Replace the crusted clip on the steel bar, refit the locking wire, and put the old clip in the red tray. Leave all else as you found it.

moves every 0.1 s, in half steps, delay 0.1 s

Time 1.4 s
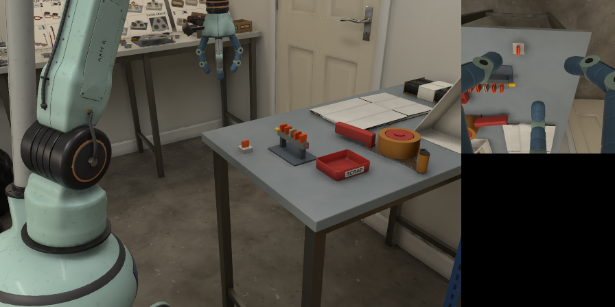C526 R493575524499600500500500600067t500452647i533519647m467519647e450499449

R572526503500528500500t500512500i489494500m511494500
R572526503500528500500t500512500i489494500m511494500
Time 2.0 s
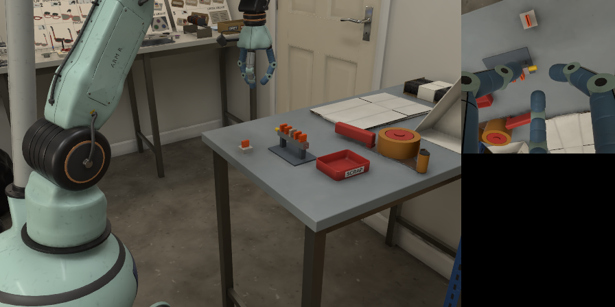C526 R517583525500600500531500595030t500474647i519511647m481511647e462507458

R562542502502526499500t500512494i481489489m519489489
R555546501502530499500t500505498i494497497m506497497
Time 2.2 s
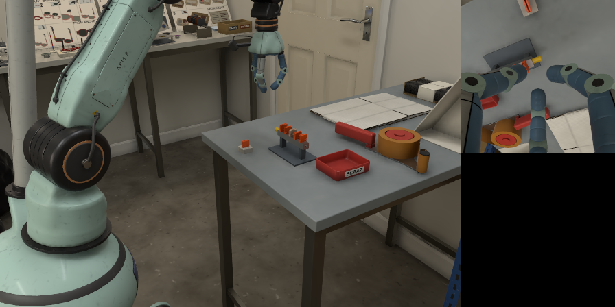C526 R524588525500600500540501592022t500477646i515509645m485509645e466511461

R543548502499524498500t500513496i488493494m512493494
R529550501t500516493i484491489m516491489
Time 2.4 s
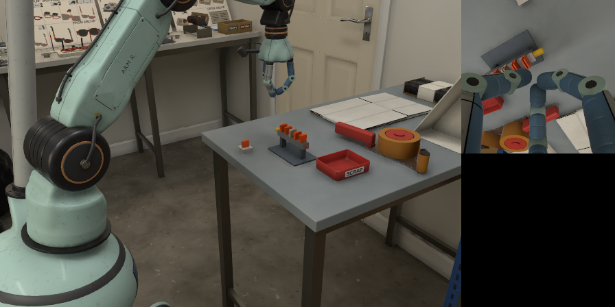C526 R530593525499600500550501587006t500484643i507504641m493504641e471515463

R517542501t500497502i504503503m496503503
R507530500t500491505i511508506m489508506
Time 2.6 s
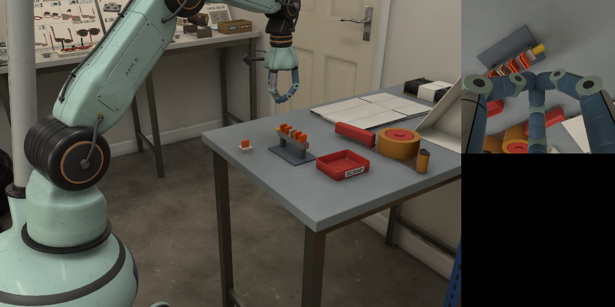C526 R533598526500600499552501585000t500490641i506501640m494501640e473518464

R502518499t500491505i512508506m488508506
R500508500i508505504m492505504
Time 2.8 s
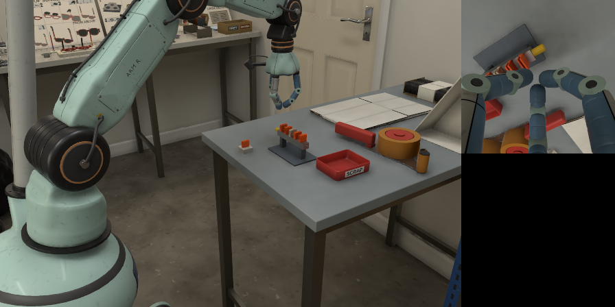C526 R533601526500600499552501586013t500483645i512506644m488506644e474519465

Ri503502501m497502501
hold
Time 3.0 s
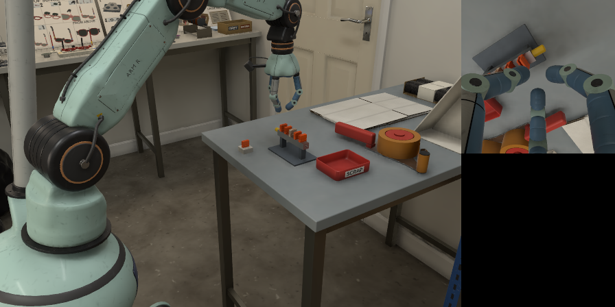C526 R533601526500600499552501586022t500481646i516509647m484509647e474520465

hold
R497506502
R495518503
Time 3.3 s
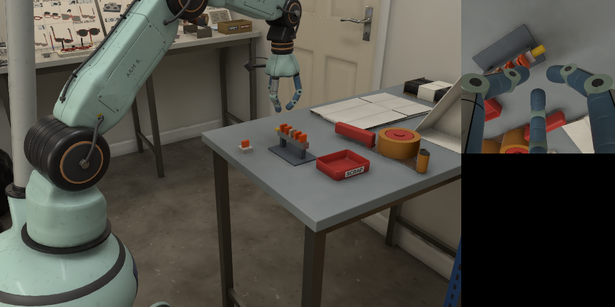C526 R533602526500600499552500586022t500481647i517509646m483509646e474520465

R491536505
R485552507503500501500
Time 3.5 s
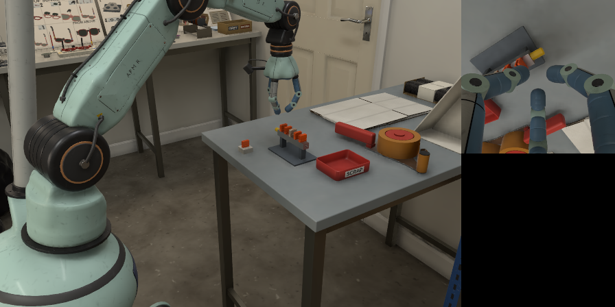C526 R533604526500600499552500586022t500481647i517509646m483510646e474520465

R488556507
R495550503500500500500
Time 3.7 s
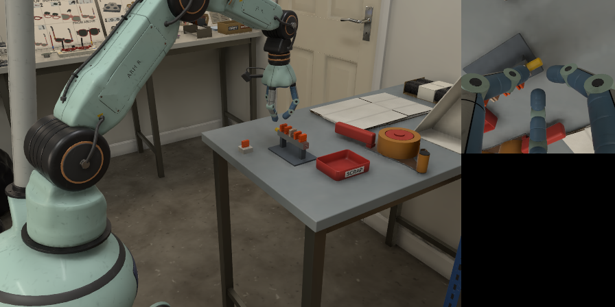C526 R531610527500600500552500586022t500481647i517509646m483510646e474521466

R498542501
R498532501
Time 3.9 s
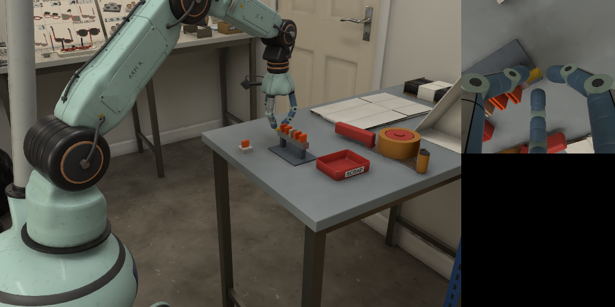C526 R531616527500600500552500586022t500481647i517509646m483510646e475522467

R499520498
hold
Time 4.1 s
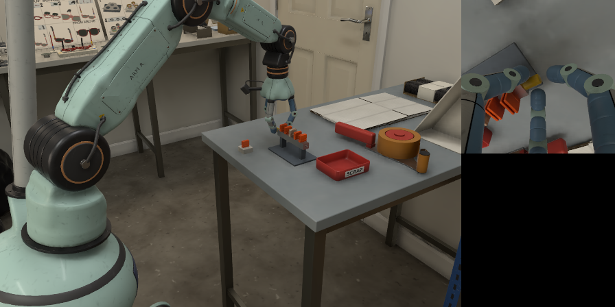C526 R530619527500600500552500586022t500481647i517509646m483510646e476523468

R500502500
hold
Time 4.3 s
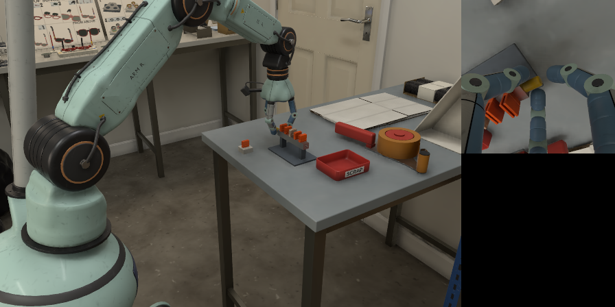C526 R530619527500600500552500586022t500481647i517509646m483510646e476523468

Rt500502500i498499500m502499500
Rt500506500i495497500m507496500
hold
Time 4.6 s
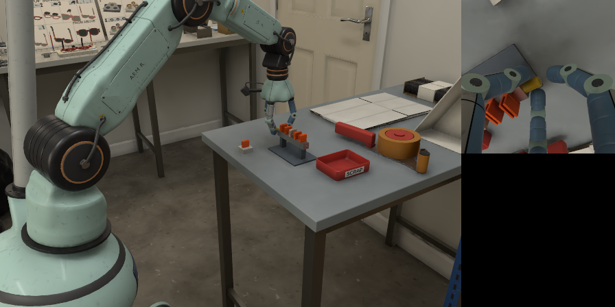C526 R530619527500600500552500586021t500482647i516509646m484509646e476523468

Rm505497500
Rm504498500
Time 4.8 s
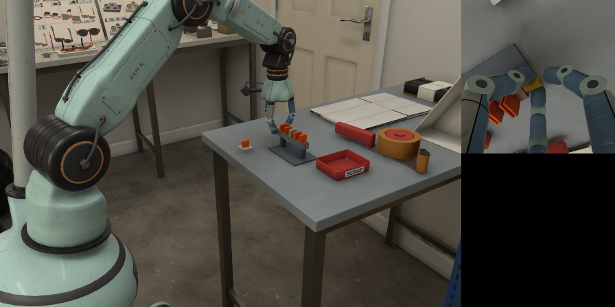C526 R530619527500600500552500586013t500485647i513507647m488507647e476523468

Rt500503499m505496498
Rt500504499m507495497
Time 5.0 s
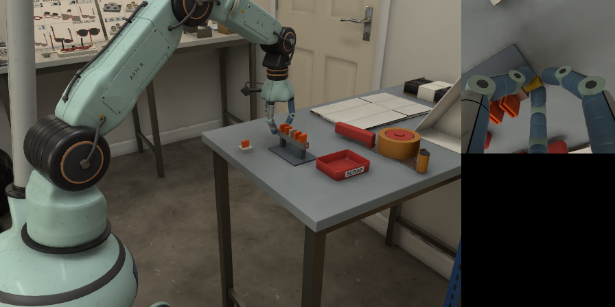C526 R530619527500600500552500586012t500485647i512507646m488507648e476523468

Rt500506498m507494496
Rm508493495
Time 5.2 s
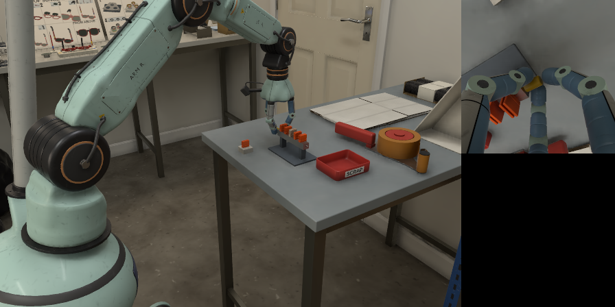C526 R530619527500600500552500586011t500486647i512507646m489507648e476523468

Rt500507497m508492494
hold
